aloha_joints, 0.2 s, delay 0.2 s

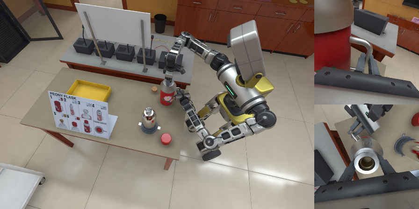R joints 96 68 -83 119 99 -100 -94, 367 -280 261, 0 1 -100, 56 83 1, 66. L joints 51 1 -93 88 -101 18 -30, 269 -275 110, -14 -93 -34, -99 15 0, 12. Torso joints 364. Base. Camera 702 365 1089, -19 -50 -85, -94 33 2
[0.896, 0.011, -1.616, 1.539, -1.758, 0.319, -0.521, 0.11, 1.683, 1.194, -1.444, 2.084, 1.724, -1.746, -1.641, 0.60, 0.364, 0.000, 0.000, 0.000]

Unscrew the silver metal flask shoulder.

[0.897, 0.012, -1.616, 1.541, -1.766, 0.322, -0.513, 0.00, 1.650, 1.187, -1.405, 2.080, 1.714, -1.767, -2.461, 0.45, 0.364, 0.000, 0.000, 0.000]
